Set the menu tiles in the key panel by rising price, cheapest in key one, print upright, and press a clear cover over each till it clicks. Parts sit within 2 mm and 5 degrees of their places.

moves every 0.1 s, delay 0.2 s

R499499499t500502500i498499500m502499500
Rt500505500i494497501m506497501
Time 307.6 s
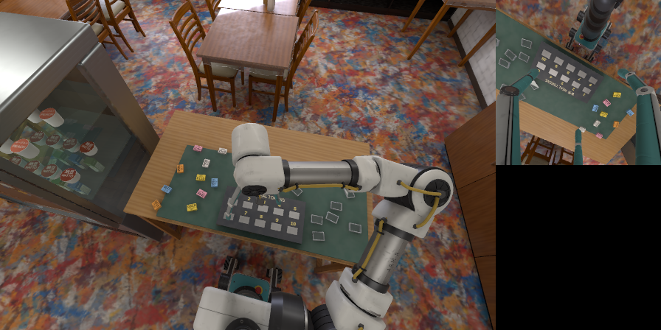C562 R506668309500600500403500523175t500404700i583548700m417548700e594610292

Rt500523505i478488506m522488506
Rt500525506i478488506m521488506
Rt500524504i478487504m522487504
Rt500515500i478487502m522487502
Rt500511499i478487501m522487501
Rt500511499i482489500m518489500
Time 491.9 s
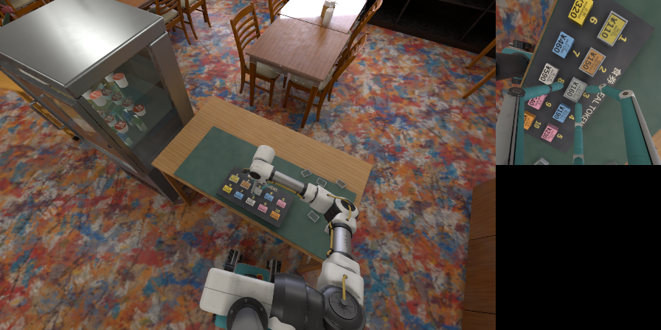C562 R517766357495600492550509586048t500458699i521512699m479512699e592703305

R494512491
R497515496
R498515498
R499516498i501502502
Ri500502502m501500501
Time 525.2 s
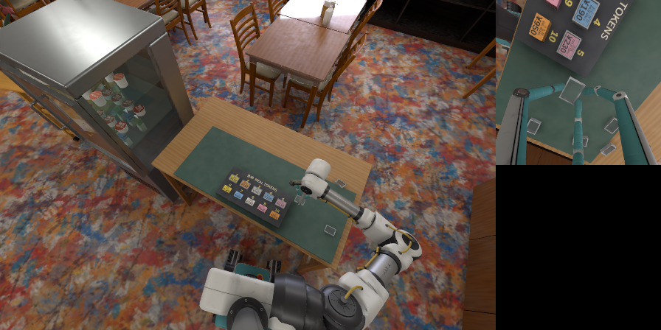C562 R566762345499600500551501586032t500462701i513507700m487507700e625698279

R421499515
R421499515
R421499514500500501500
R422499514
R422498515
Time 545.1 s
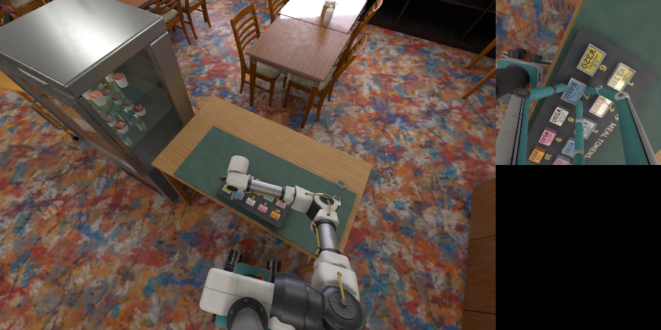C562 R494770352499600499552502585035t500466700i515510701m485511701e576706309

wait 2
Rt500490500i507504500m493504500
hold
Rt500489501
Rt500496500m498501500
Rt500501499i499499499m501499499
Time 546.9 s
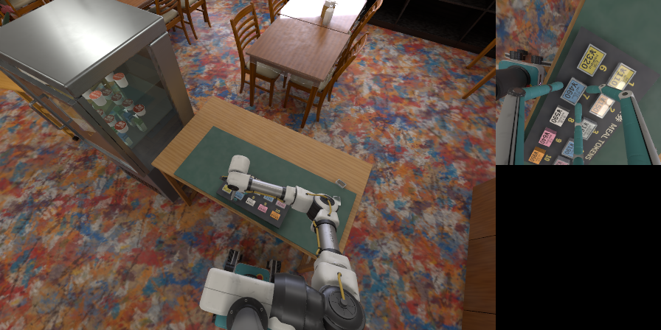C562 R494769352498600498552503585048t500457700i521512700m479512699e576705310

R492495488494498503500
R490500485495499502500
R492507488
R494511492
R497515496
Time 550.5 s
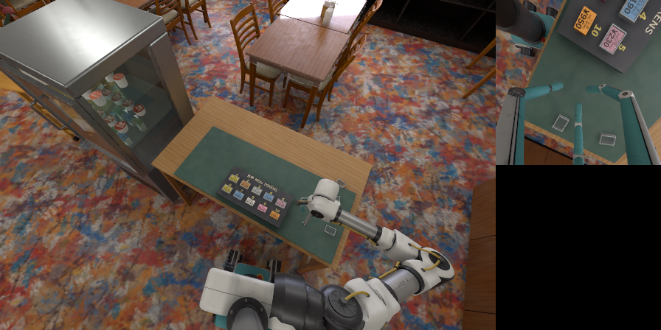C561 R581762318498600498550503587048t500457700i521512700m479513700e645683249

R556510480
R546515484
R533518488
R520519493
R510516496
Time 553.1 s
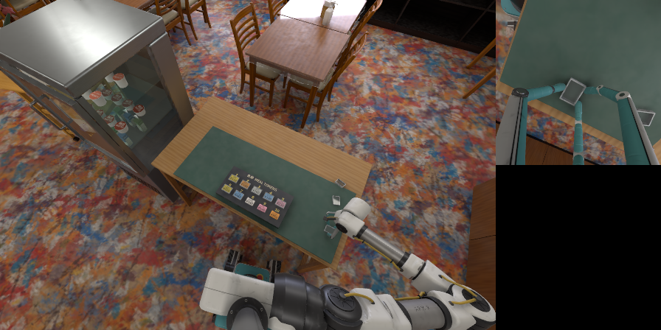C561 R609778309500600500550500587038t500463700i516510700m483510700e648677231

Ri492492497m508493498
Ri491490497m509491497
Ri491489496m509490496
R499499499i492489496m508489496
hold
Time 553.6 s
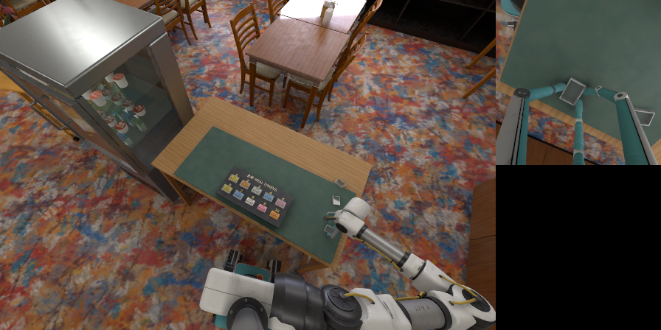C561 R609778309500600500550500587031t500463701i512508700m488508700e648677231

hold
R499491499
R499482499
R497468500
R495460500
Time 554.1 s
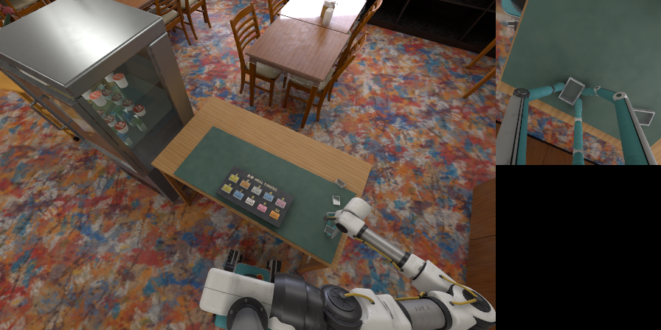C561 R609776309500600500550500587031t500462701i512506700m488506700e648676231

R491463501
R490472502
R492484501
hold
hold
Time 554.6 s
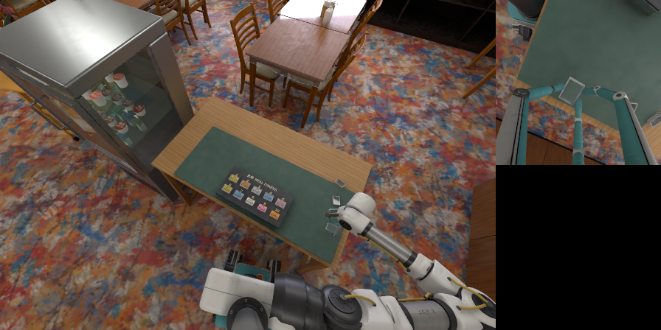C561 R607764310500600500550500587031t500462701i512506700m488506700e649673230

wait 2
R498499500
R497498500
R493496501
R487493503
R474494509e498507517
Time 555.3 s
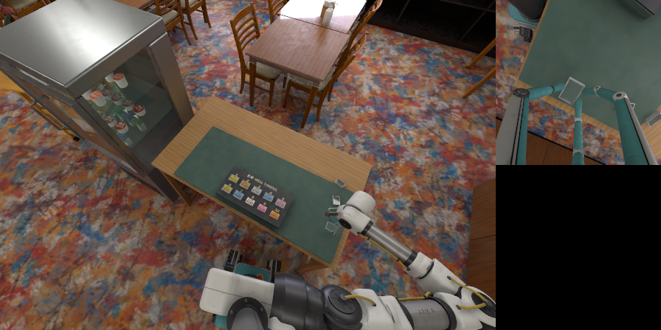C561 R606763310500600500550500587031t500462701i512506700m488506700e649673231

R460496514
R447498519
R438498522
R433498523500500501500
R431498524e477530557
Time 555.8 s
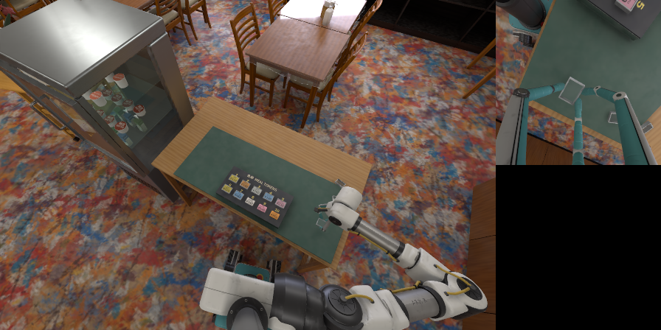C561 R593762315500600500550500587031t500462701i512506700m488506700e647678240

R430499524e473528558
R430499524500500501500e469526558
R431499524500500501500e464524557
R431499524
R431498524500500501500
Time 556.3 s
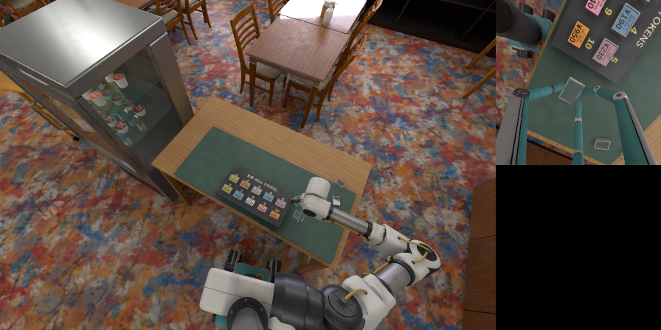C562 R563762325499600499550501587030t500462701i512506700m488506700e634692268

R430498524
R430498524500500501500
R431499523
R433499523500499501500e450508542
R436500522e451505538
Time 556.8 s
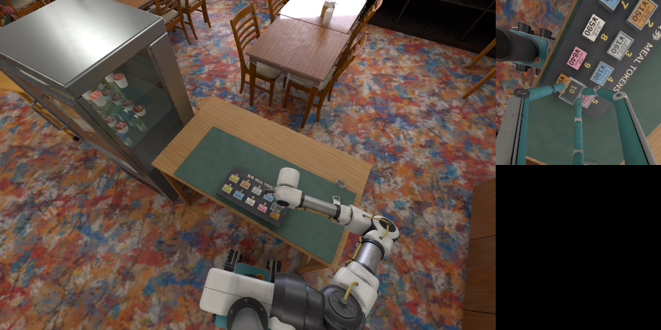C562 R536762335498600498550502587030t500462701i512506700m488506700e615700290

R442501520
R450503516500500501500
R460505513
R470507509501500501500
R481508505
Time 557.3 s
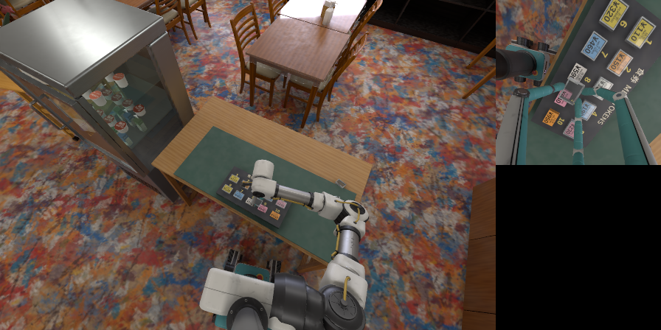C562 R516763342497600498549503587030t500462701i512506700m488506700e600702301

R490508502
R496506500
hold
hold
hold
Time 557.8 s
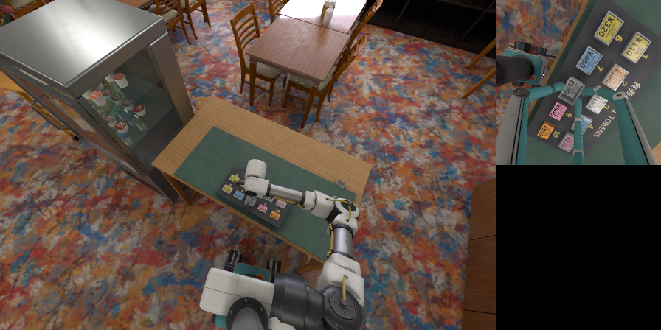C562 R510766344496600499549503587030t500462701i512506700m488506700e593704304

hold
R496501498502500495500
R493503497503501491500
R492505497504501489500
R493505498504500490500
R498503499
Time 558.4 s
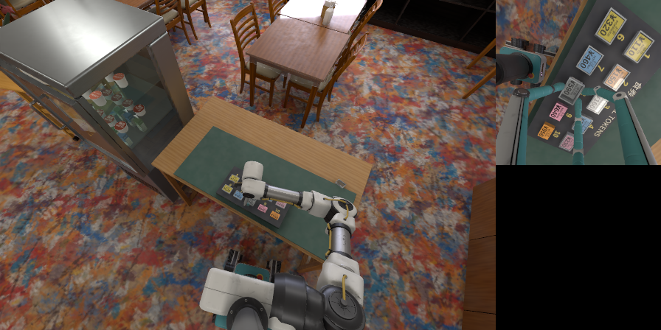C562 R509767344502600500549499587030t500462701i512506700m488506700e591704305

R502502500501500497500
R504502501499500503500
R504504501497500507500
R502506501495500510500
R501507500495500510500
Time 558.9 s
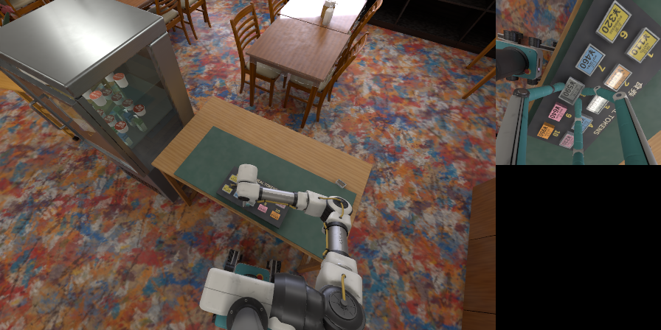C562 R510769344506600502549496587030t500462701i512506700m489506700e589704305

R500506500
R500503500498500504500
hold
hold
hold
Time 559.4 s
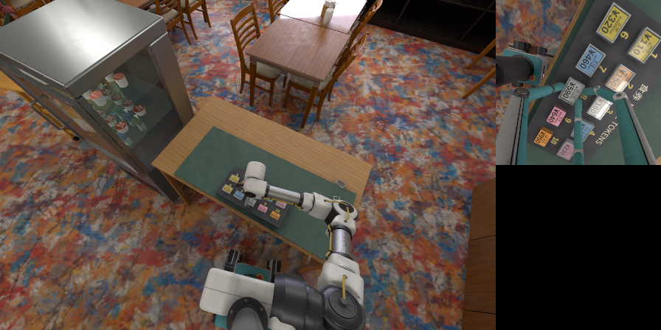C562 R510771344496600497549504587030t500462701i512506700m489506700e592706303

Rt500492500i506504500m494503500
Rt500490500i505503499m496503499
Rt500489500i505503499m495503499
Rt500496500i507504500m494504500
Rt500503499i505503501m494504501
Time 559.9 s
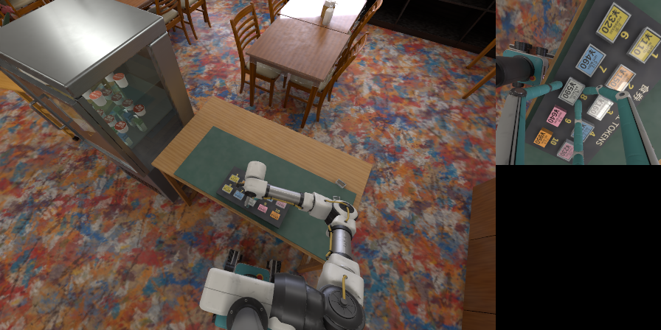C562 R510771344496600497549505587042t500453701i516509699m485508699e592706303

Rt500506499i503502501m496502501
Rt500505499
Rm498501500
Ri499500500
Rm498501500
Rm500500501
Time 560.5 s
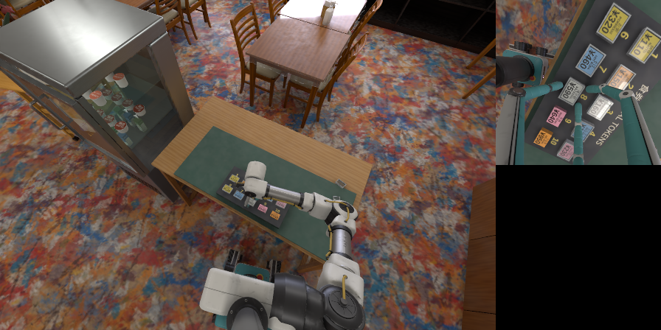C562 R510771344496600497549505587049t500457700i521512700m478512699e592706303

Rm501500500
Rm501499500
Rm502499500
R499494500m501500500
R499486500499500500500
R498481498497501501500
R495484493495501501500m499500500
R492491487495501501500e499496503
R489498482495500501500
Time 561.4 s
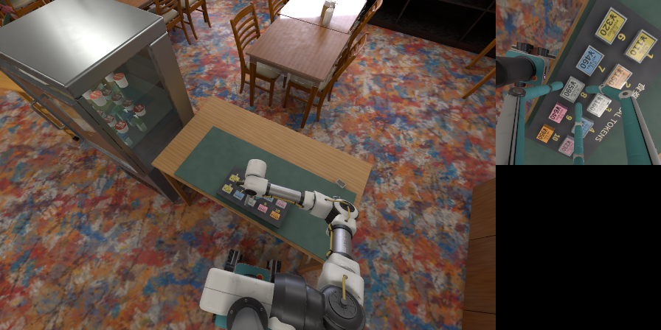C562 R510767344496600495549506587048t500457700i521512700m480512700e592705303

R490503483
R492509488
R496513494
R498515498
R499516498499500500500i501501501
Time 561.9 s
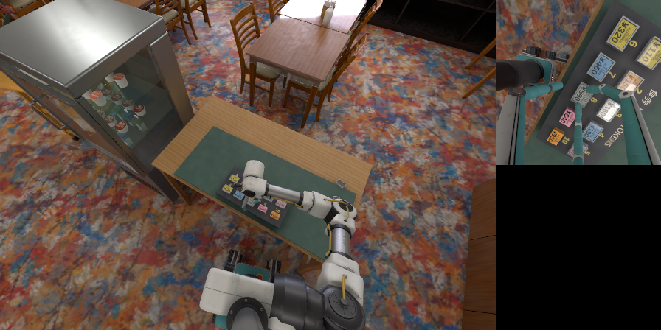C562 R506768339494599491550511586048t500457700i520512699m478512699e591706304

Ri503502502
hold
hold
R499505496i502504503
R499496496i501504503
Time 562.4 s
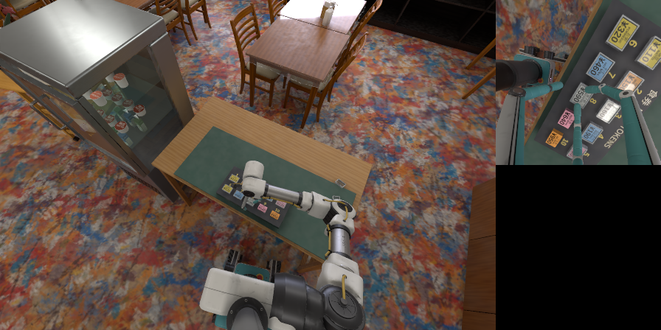C561 R506769340495600492550510586047t500457700i520510698m478510698e591706305

R500488498
R504482499i501500501
R519481501500497501500i501498499
R536484502501493501500
R555490503501483501500
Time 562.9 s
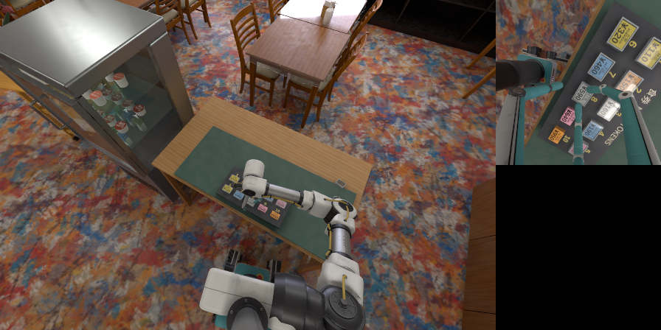C562 R508764339494599490549511586049t500457700i521512700m479512700e593704304

R567494503502473501500
R573496503503465502500
R576497503504460502500e557475468
R577498503504457502500
R576498503504456501500
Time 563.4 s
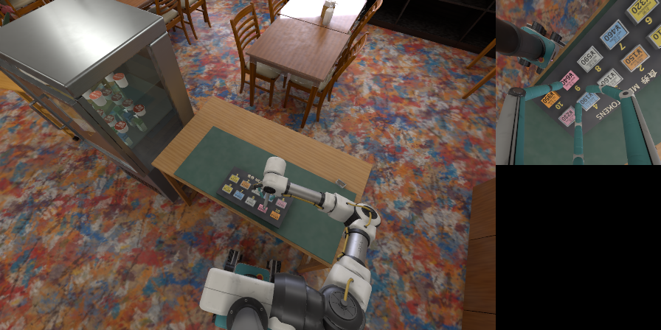C562 R534762340495600492515509598049t500457700i521512699m479512700e613698294

R576499503504456501500
R576499503504456501500
R577499503503456501500
R577498504503456500500
R577498504503456500500
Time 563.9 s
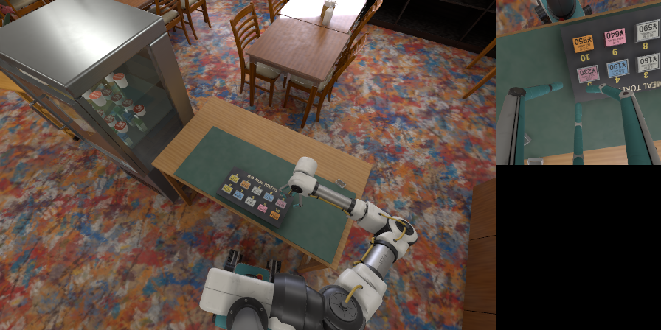C562 R562762342496600495461503592049t500457700i522512699m479512700e627690283

R576498504504455499500e527477463
R576499503503455499500
R575499503503456499500
R571502503503460499500
R565506503502466499500
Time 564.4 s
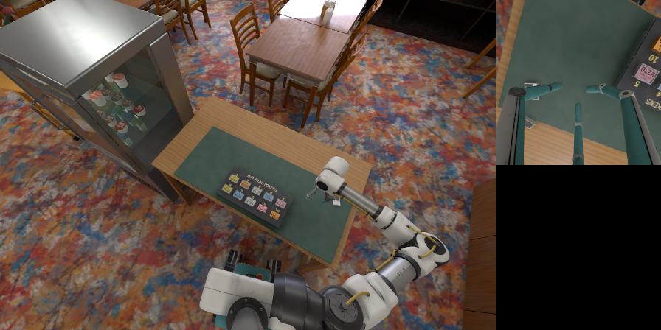C562 R596762344499600498412500548049t500457700i522512699m479512700e640680266

R554512502502475499500
R542517501501483499500
R527519501
R516518500
R507514500501498499500
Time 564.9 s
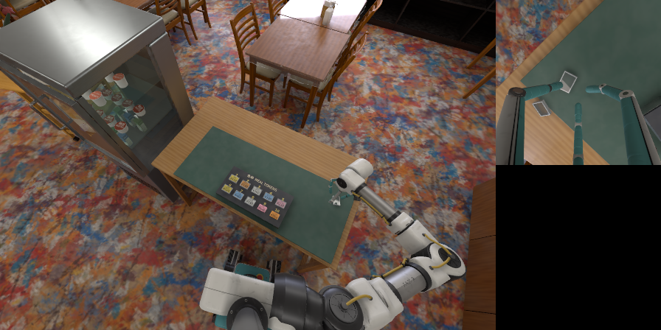C562 R617767346499600499401499515049t500457700i522512699m479512700e643678259

R502509499
R499505499
hold
hold
hold
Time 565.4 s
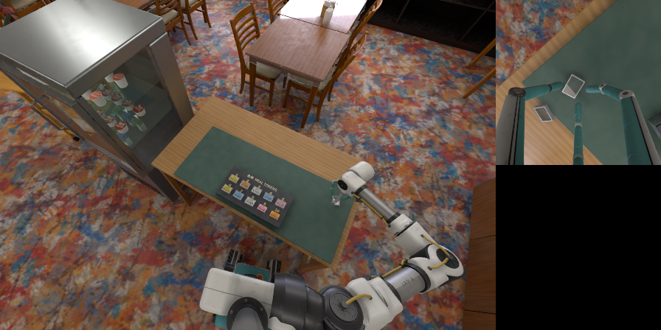C562 R619771346500600500401500514049t500457700i522512699m479512700e643680259

hold
R499504498500501499500
R500509497
R500514497
R500515498
R499512499
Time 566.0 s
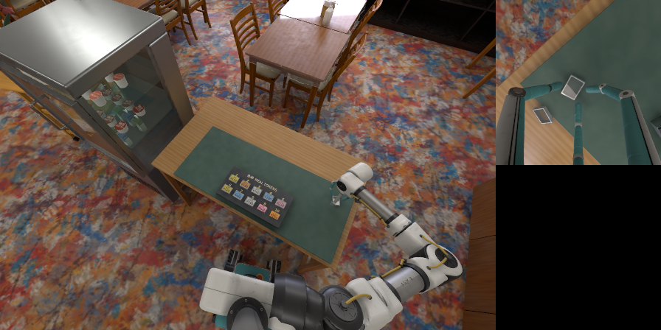C562 R619774345501600500401501514049t500457700i522512699m479512700e642681259

R499508499
R499503500500501500500
R499501499
hold
R499499499500500500500
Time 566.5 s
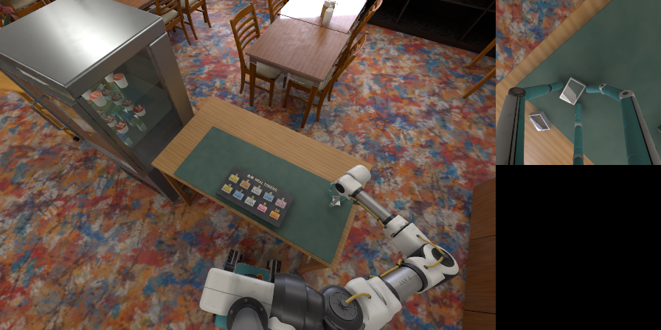C562 R619778345500600500401500515049t500457700i522512699m479512700e642682259

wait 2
Rt500510500i494497501m506497501
hold
Rt500510500i493497500m507496500
Rt500511499i492495499m508494499
Rt500512498i491494498m509493497
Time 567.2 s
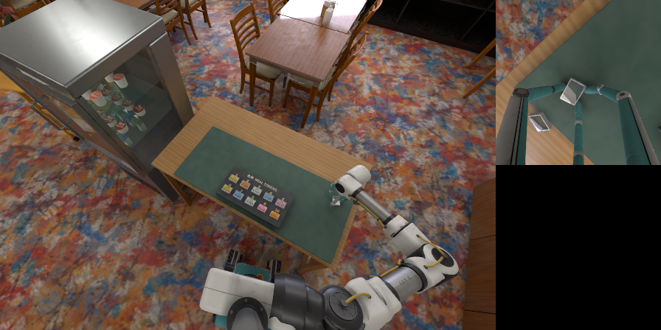C562 R619778345500600500401500515038t500464700i517510701m483511701e642682259

Rt500513497i491492497m510491496
Rt500513497i491490496m509490496
Rt500513497i491489496m509489496
Ri492488496m508488496
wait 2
R498491499e502494500
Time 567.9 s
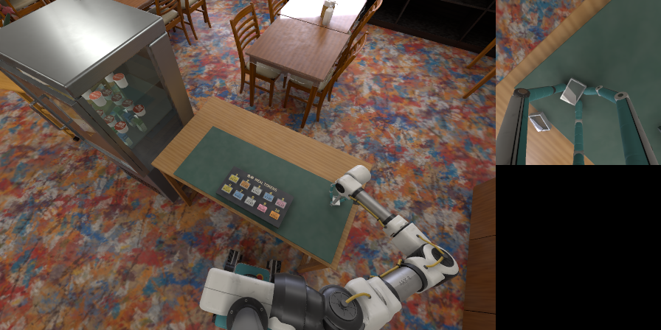C562 R619778345500600500401500515034t500465700i515509700m485509700e642682259

R498481499
R497468499
R495460499
R492462499
R489471498
R491483498
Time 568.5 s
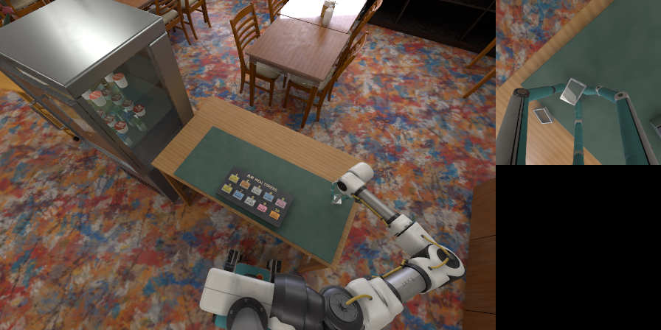C562 R618768345501600500401500515034t500465700i515509700m485509700e643677258

hold
hold
hold
hold
hold
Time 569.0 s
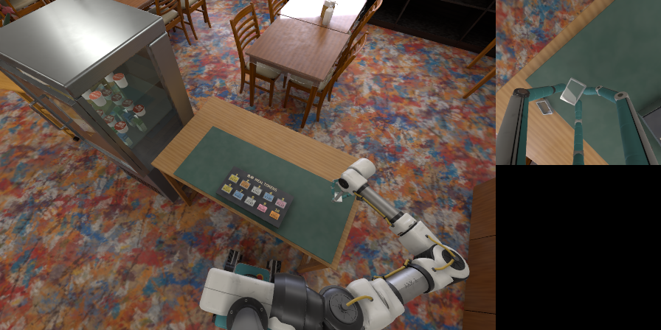C562 R616763345500600500401500515034t500465700i515509700m485509700e643676258

R494496498
R486494497500499500500
R472493495500496500500
R457495493500491500500
R442497490500484500500
R430499488500476499500e491507519
R424499487499471499500e489507524
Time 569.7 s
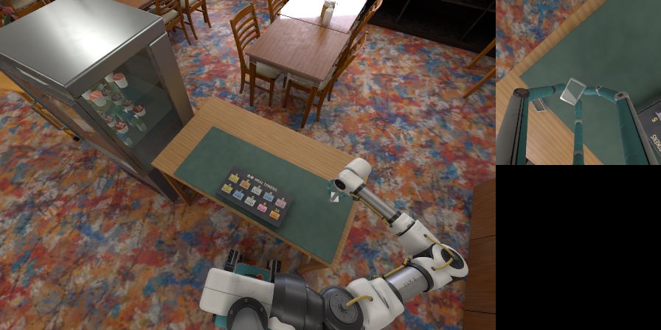C562 R607762343500600500400500509034t500465700i515509700m485509700e642677260

R421499487499469499500
R421499486499468500500
R421499486500468500500
R421498486500468500500
R420499486499468500500
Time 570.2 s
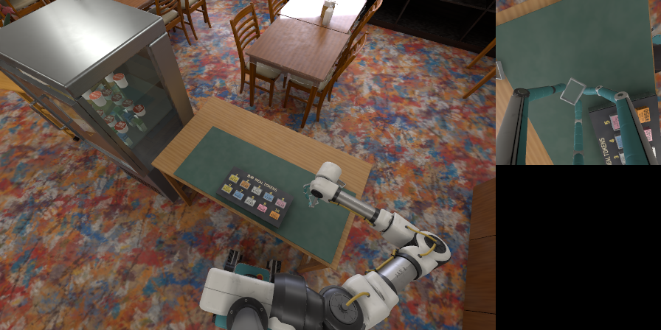C562 R577762339502600500405501470034t500465700i515509700m485509700e636682273

R420498486499467500500
R422499486499468500500e463509544
R425499487500470500500
R431500487500473500500
R439502489500478500500
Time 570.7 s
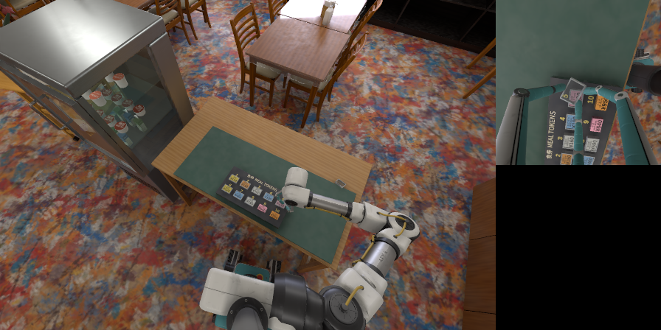C562 R546762333502600500428501431034t500465700i515509700m485509700e622687291

R447503490500483500500
R458505492500490500500
R468507494500494500500
R480508496
R490508497
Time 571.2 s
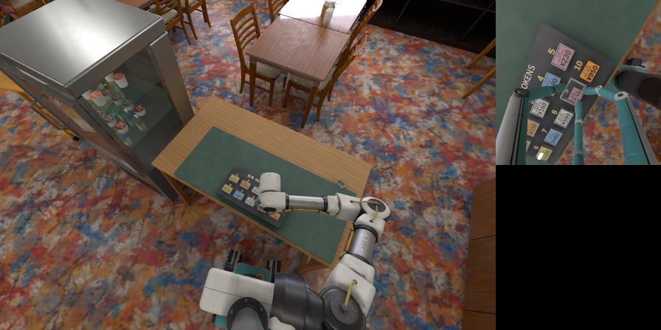C562 R525763329503600500448501415034t500465700i515509700m485509700e609690302

R496506498
hold
hold
R499500500
hold
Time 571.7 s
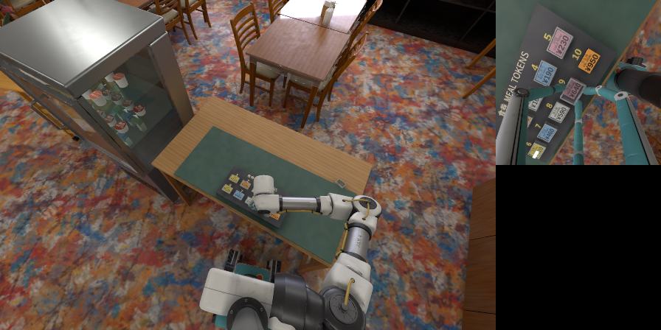C562 R521766329502600500449501414034t500465700i515509700m485509700e607692302

hold
R502501501497500505500
R504503503494500510500
R506505504494500511500
R504504503495500510500
R500503500
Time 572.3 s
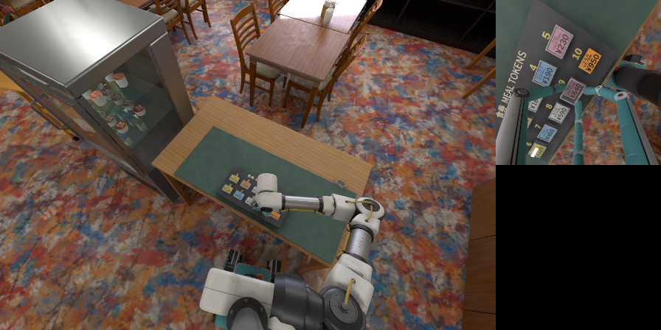C562 R522767329495600495449493414034t500465700i515509700m485509700e611692299

R496502498
R494502498502500498500
R494504498504500493500
R495506498505500490500
R496507498505500490500
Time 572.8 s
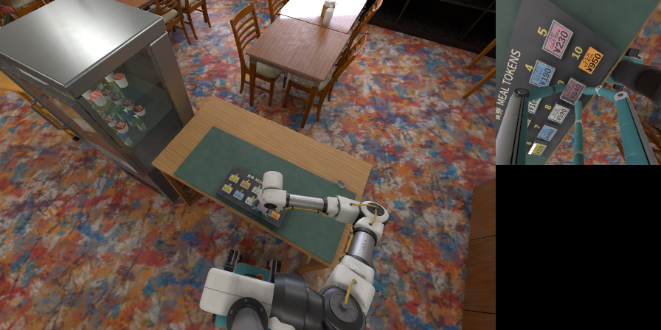C562 R521768329491599494450490414034t500465700i515509700m485509700e612693297

R497505498503500492500
hold
R499500499501500498500
hold
hold
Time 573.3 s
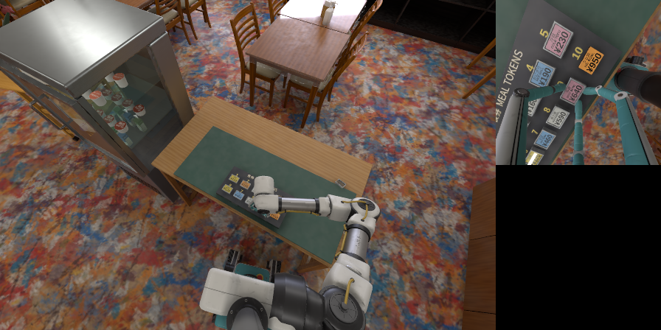C562 R521771329502600499449500414034t500465700i515509700m485509700e606694301

hold
Rt500490500i506504500m493504500
Ri506503499
Rt500489500
Rt500496500i505503500
Rt500502500i502501501
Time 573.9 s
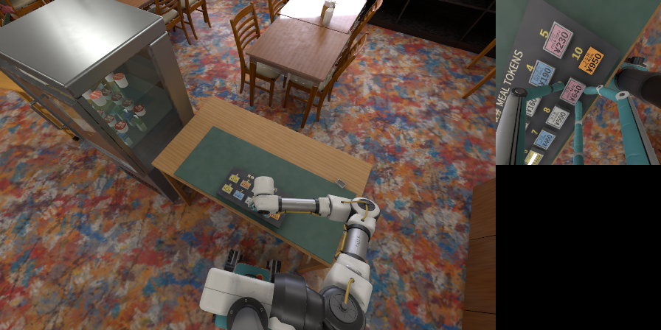C562 R521771329502600499449500414045t500458700i518511700m481512700e607694301

Ri501500500m501499499
Rt500503500i499499500
hold
hold
R498491499501500499500m499500500
R498484499503500499500
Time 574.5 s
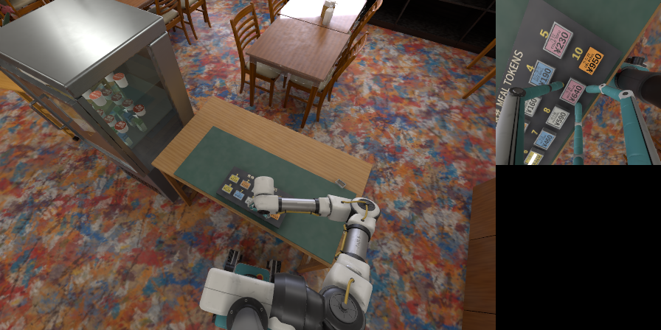C562 R521771329502600499449500414048t500457700i521512700m480512699e607694301

R500482502506499498500
R503487506508499497500
R507494511508499497500
R509500515507500497500
R507506512
